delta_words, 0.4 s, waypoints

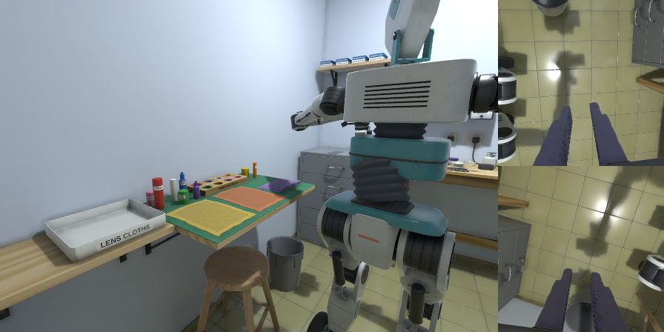R 697 234 1123, 1 99 16, -50 14 -85, 26. L 579 234 1193, 13 99 8, 50 -14 86, 26. Base. Camera 336, 0 21 98, 100 1 0

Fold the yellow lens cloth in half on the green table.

R right 0 tipaway 0 L right 0 tipaway 0 B382500499
